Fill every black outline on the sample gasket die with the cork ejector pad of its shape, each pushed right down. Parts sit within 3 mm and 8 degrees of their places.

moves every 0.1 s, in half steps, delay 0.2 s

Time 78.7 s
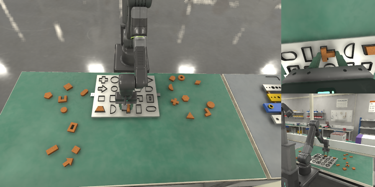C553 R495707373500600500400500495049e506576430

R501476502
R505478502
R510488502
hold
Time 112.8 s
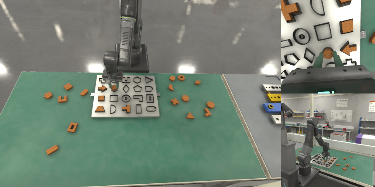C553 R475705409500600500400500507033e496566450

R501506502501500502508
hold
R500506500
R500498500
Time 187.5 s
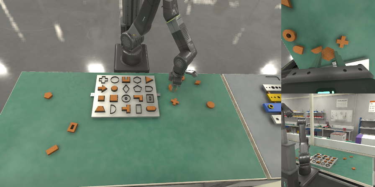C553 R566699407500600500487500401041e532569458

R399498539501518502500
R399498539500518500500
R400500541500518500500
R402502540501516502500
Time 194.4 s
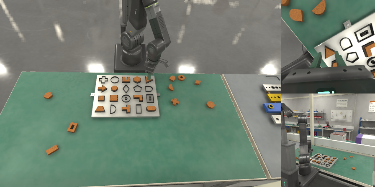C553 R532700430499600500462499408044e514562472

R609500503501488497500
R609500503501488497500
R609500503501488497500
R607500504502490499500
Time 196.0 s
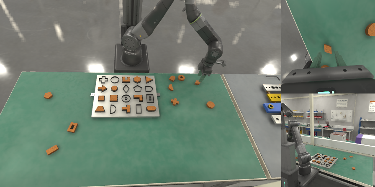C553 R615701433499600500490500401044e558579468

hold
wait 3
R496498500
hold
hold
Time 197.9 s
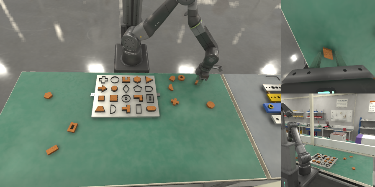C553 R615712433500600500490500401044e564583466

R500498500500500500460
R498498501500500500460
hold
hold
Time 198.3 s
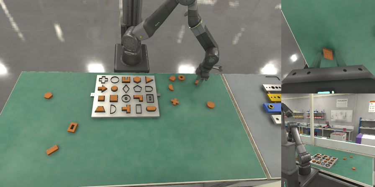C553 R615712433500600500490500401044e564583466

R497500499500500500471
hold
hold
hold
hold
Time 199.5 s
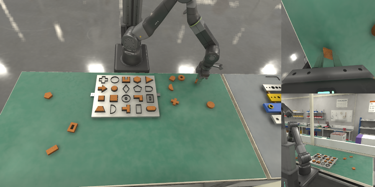C553 R613707432500600500492500400028e559580466

R391486482500472500500
R390494480498470501500
R390500480498470501500
R390500480500470500500
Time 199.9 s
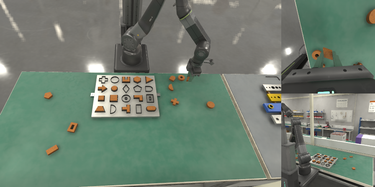C553 R593699429501600500511500401028e544571467

R388498481500470500500
R387498479499470503500
R389500478499470503500
R390500480500470500500
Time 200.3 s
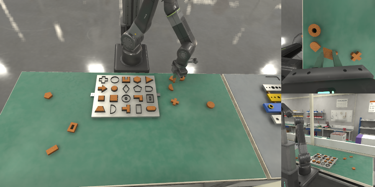C553 R569699424501600500533500406028e532567466

R390500480500470500500
R390498480498470501500
R390498480499470503500
R389498478499470503500
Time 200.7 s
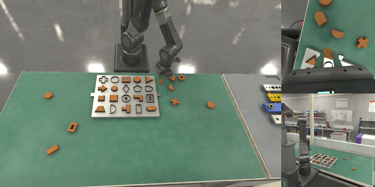C553 R546699420501600501553500415028e521564465

R389500478499470503500
R391500477498470501500
R392502479500470500500
R396504479501470502500
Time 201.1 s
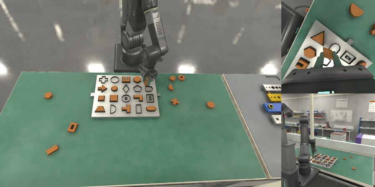C553 R522699415500600500571500429028e512563464

R410508482499474503500
R427510485499480503500
R454510490499488503500
R475506494500494500500
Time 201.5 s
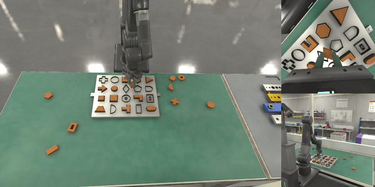C553 R502700412501600500583500444028e506563460

R490502498
hold
hold
hold
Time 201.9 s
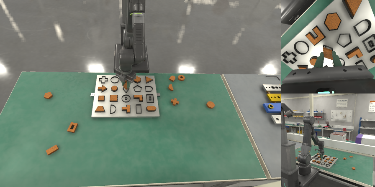C553 R493702410501600500587500451028e504564457

hold
hold
R503500501
hold
R502500499
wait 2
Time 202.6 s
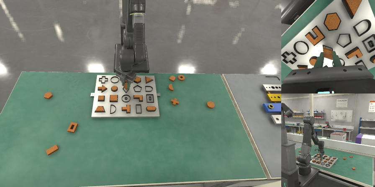C553 R494702410500600500587500451028e504564457

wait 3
R498502501
R498506501498498501500
R497510499
R499514498
R500516500
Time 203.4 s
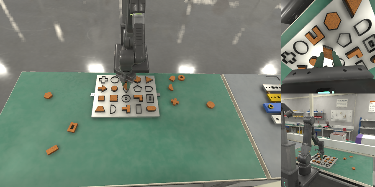C553 R494703410500600500587500451028e504564456

R501514502
R500510500
R500506500500500500510
R500506500500500500508
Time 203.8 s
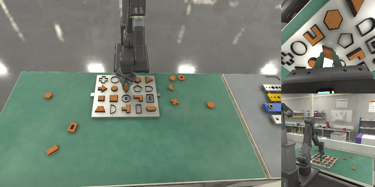C553 R493705409500600500587500451028e504565452

hold
hold
hold
R499488503
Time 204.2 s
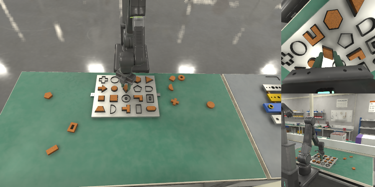C553 R493706409500600499587500451038e504566451

R499476503
R501478502
R501488502
R501494502
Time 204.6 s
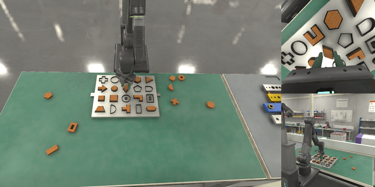C553 R493704409500600500587500451036e504565454

R501498502
hold
R500500500501500502476
hold
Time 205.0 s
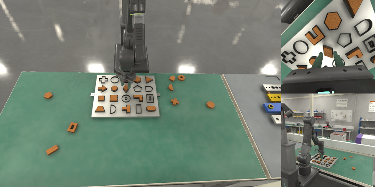C553 R493702410500600499587500451036e504564456

R500500500500500500500
hold
hold
hold
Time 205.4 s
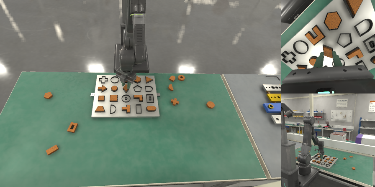C553 R494703410499600500587500451018e504564456

R501500502
R501508502
R501516502
R500516500
R500514500
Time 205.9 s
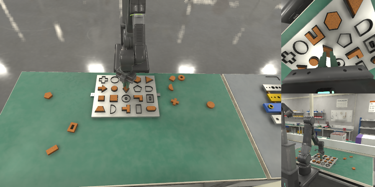C553 R494703410500600500587500451012e504565455

R500518500
R498520501
R499524503
R501526502
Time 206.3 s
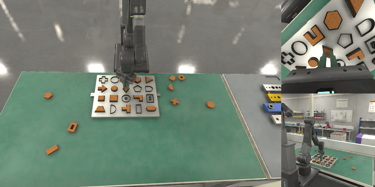C553 R494705410500600500587500451012e504565453

R501524502
hold
hold
R501514502
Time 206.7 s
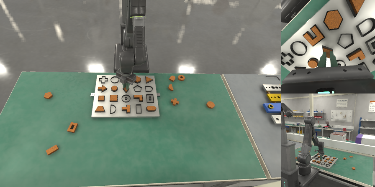C553 R494706410500600499587500452012e505566452

R503502501502500499528
R517482503500496500500
R538466507500490500500
R567468511500482500500
R592484513500476500500
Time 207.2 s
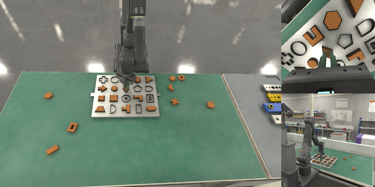C553 R495704410500600500588500452012e505565454

R608494515500472500500
R612500515500470500500
R612500515499470498500
R612500515501472497500
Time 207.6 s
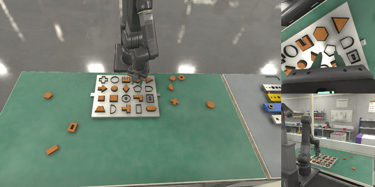C553 R513700412499600500595501467040e510563462

R612500515501472497500
R612500515502470499500
R612500515502470499500
R607502513499472498500
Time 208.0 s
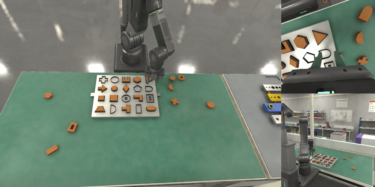C553 R537700415499600500599501488040e519564463

R593504510499476498500
R575506510501480497500
R549506506501486497500
R526502504
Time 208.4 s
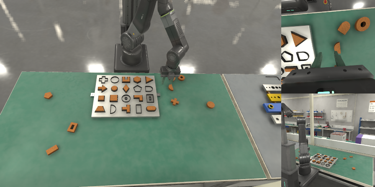C553 R559701418499600499600501509040e529567463

hold
R500500500
R498500501500498500500
hold
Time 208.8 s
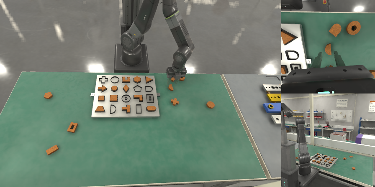C553 R567701419500600500599500515040e533568462

R498500501500500500500
R497506499
R497512499
R499524498
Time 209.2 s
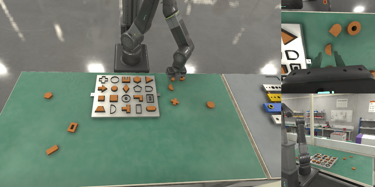C553 R567701419499600500599501516040e533568462

R499534498
R498536501
R498532501
R498520501
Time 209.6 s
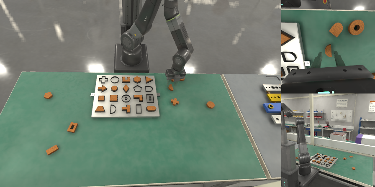C553 R567707419499600500599501516040e537570459

R498512501
hold
hold
R498498501500500500460
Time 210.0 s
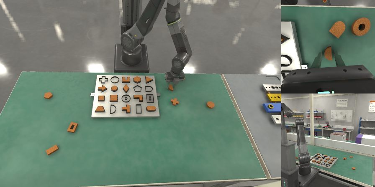C553 R567712419499600500599501516040e541572457

hold
hold
hold
hold
hold
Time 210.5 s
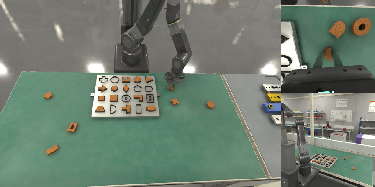C553 R567712419499600500599501516024e541573457

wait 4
R496498500
hold
hold
R498500501
hold
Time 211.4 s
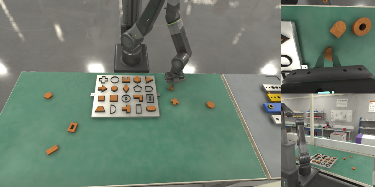C553 R566712419499600500599501516023e541572457

R498498501
R498486501
R496472500500502500500
R488456497499510498500
R479446492500520500500
R469452485500528500500
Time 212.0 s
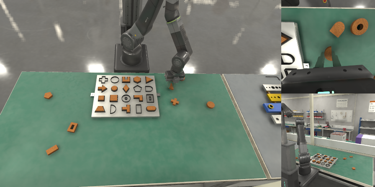C553 R566709419499600500599501515023e539571458

R465470481500534500500
R462486480500538500500
R463496482500540500500
R463500482500538500500
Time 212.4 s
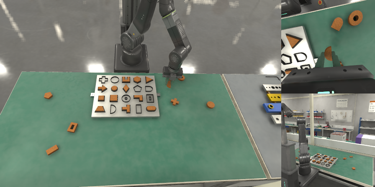C553 R560699415500600500600500492023e529567462

R460500481500538500500
R460500481500538500500
R461500483500540500500
R463500482498540501500
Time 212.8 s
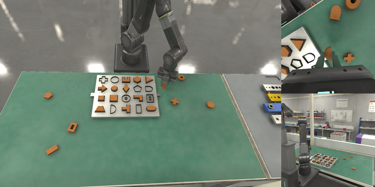C553 R551699411500600500593500463023e526566460

R462498480499538503500
R460498481501538502500
R460500481500538500500
R463500482500538500500
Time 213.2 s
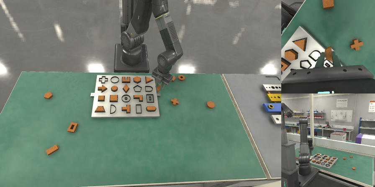C553 R544699407500600500579500438023e523566458

R463498482500538500500
R463498482498538501500
R463500482498538501500
R461500483500538500500
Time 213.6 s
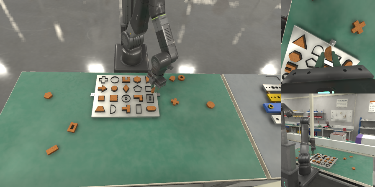C553 R535699403500600500558500418023e520566456

R460500481500540500500
R462498480500540500500
R463498482500538500500
R463500482500538500500
